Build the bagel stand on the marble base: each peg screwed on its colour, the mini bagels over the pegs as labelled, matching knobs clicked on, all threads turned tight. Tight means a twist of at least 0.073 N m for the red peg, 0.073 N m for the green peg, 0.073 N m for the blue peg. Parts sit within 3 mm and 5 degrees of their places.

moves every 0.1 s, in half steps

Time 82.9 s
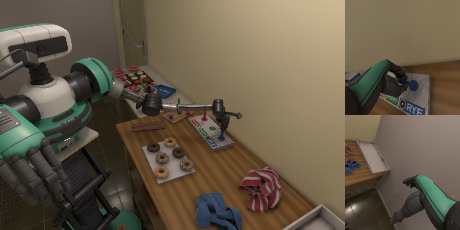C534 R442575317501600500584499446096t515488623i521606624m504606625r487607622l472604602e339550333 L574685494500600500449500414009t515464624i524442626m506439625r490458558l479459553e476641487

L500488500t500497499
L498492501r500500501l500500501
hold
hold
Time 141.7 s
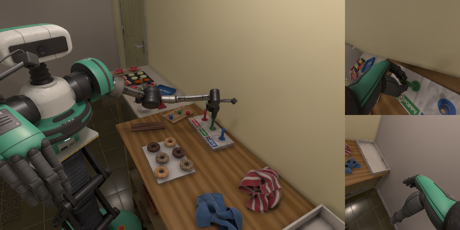C534 R442575317501600500584499446096t515488623i521606624m504606625r487607622l472604602e339550333 L565682518500600500482500402009t516465624i523442625m507440625r490458558l479459552e475639499

hold
hold
hold
hold
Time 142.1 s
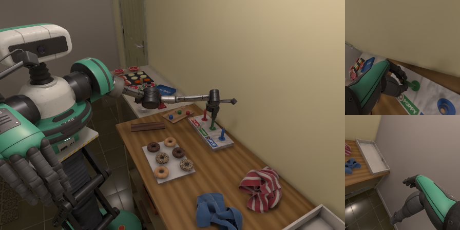C534 R442575317501600500584499446096t515488623i521606624m504606625r487607622l472604602e339550333 L565682518500600500482500402009t516465624i523442625m507440625r490458558l479459552e474639499

hold
Le500506487
Le501514477
Le501516470
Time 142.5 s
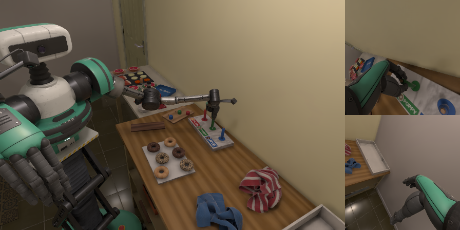C534 R442575317501600500584499446096t515488623i521606624m504606625r487607622l472604602e339550333 L565682518500600500482500402009t516465624i523442625m507440625r490458558l479459552e474640497

Le500512475
hold
hold
hold
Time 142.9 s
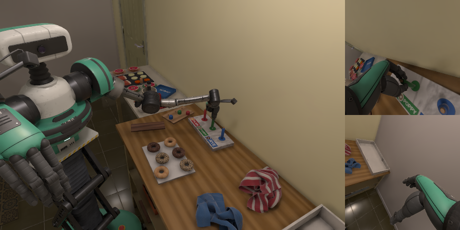C534 R442575317501600500584499446096t515488623i521606624m504606625r487607622l472604602e339550333 L565682518500600500482500402009t516465624i523442625m507440625r490458558l479459552e474641494

L503500503
L508500504
L506502504
L503506501
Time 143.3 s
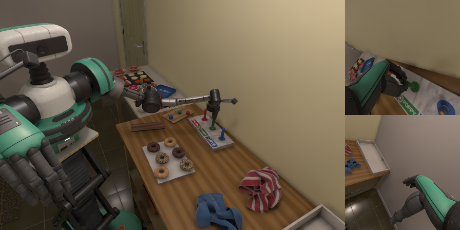C534 R442575317501600500584499446096t515488623i521606624m504606625r487607622l472604602e339550333 L566682519500600500482500402009t516465624i523442625m507440625r490458558l479459552e475640494

L500506500
hold
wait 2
L500500500
L500502500
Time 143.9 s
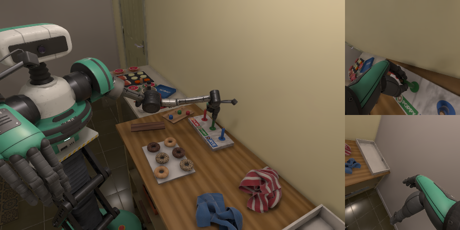C534 R442575317501600500584499446096t515488623i521606624m504606625r487607622l472604602e339550333 L566683519500600500482500402009t516465624i523442625m507440625r490458558l479459552e475640494

L500506500
L500508500
L499510498
L499512498
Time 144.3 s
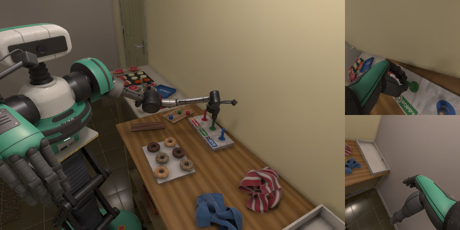C534 R442575317501600500584499446096t515488623i521606624m504606625r487607622l472604602e339550333 L566684518500600500482500402009t516465624i523442625m507440625r490458558l479459552e475640493

L500510500
hold
hold
Li500502499m499503499
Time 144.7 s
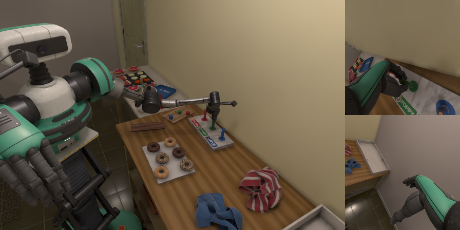C534 R442575317501600500584499446096t515488623i521606624m504606625r487607622l472604602e339550333 L566685518500600500482500402009t515466624i523443625m506441625r490458558l479459552e475641493

Lt500491498m499504499
L501502502t500486496i499505498m499506498
L501504502500502500500t501484495m500507497r499500499l500499499
L501504502500504500500m500507497r499499498
L500504500501508502500t501484495
L499504498501516502500
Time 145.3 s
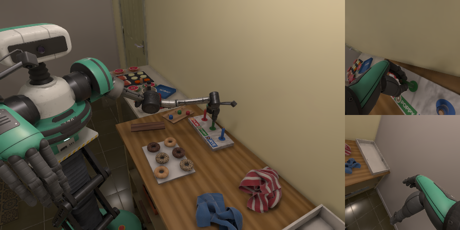C534 R441575317501600500584499446096t515488623i521606624m504606625r487607622l472604602e339550333 L566685518500600500479500402008t515465624i523444624m506441625r490457556l478458551e475641494

L499504496500528500500
L499504498500548500500i500505499m500508497
L499504498501568502500
L500504500501582502500
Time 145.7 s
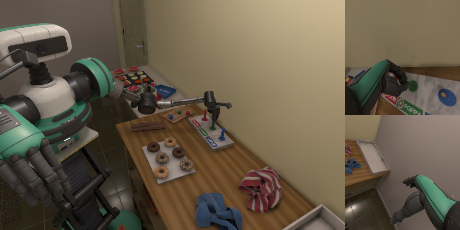C534 R442575317501600500584499446096t515488623i521606624m504606625r487607622l472604602e339550333 L566685518500600500449500414007t515464624i524444625m506441625r490457556l478458551e468647500

L500504500500590500500
L500504500500594500500
L502504499500594500500
L503504501499592503500
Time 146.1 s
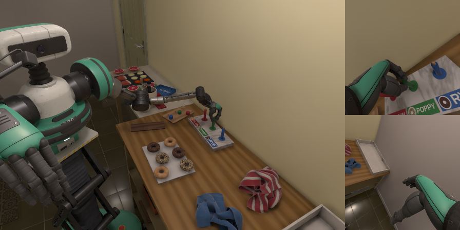C534 R441575317501600500584499446096t515488623i521606624m504606625r487607622l472604602e339550333 L565685518500600501407500463007t515465624i524445625m506441625r490457556l478458551e458649512

L503504501499592503500
L503504501500594500500t501485495i499502499
L503506501500594500500
L504506501498590501500
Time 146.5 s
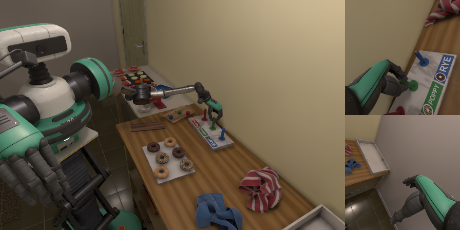C534 R441575317502600500584499446096t515488623i521606624m504606625r487607622l472604602e339550333 L565685518500600501404500529007t516465625i524445625m506442625r490457556l478458551e460642517

L505506503499586503500
L504506501498558501500
Lt498484495m500505498
hold
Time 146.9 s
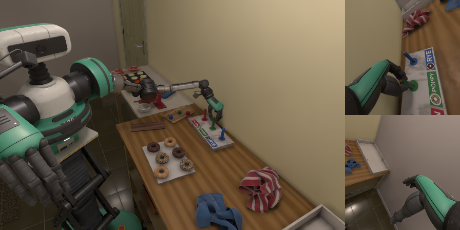C534 R441575317502600500584499446096t515488623i521606624m504606625r487607622l472604602e339550333 L565685518500600500424500565007t518466625i524444625m506443625r490457556l478458551e469634514

Lt496484494
Lt497487496m500504498
L503508501t499495498i500501499m500502499
L501508502500498500500t500501500i500499500m500500499
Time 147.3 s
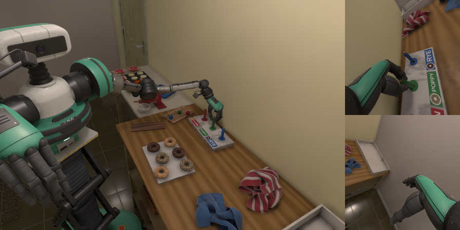C534 R441575317502600500584499446096t515488623i521606624m504606625r487607622l472604602e339550333 L565685518500600500424500565007t518465625i524444625m506443625r490457556l478458551e469634514

L501508502500486500500t500501500m500499500
L502506499500468500500t500502500i500498500m500498500
L499502498500438500500t500502500i500498500m500497500e453558503
L499498498499410498500t500504499i500495500m500496500r500501501l500500501
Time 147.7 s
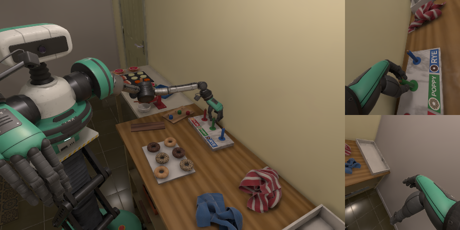C534 R442575317501600500584499446096t515488623i521606624m504606625r487607622l472604602e339550333 L566687518499600500411499545013t518469625i524442625m506441624r490457556l478458551e463640516

L497496499501394496500t498503500m500496501r500502503l501502503
L501494497501390496500t498501500i500496501r501503504l501503504e477542476
L501498497499388498500r500501506l501502506
L503500497500386500500t499499500r500501505
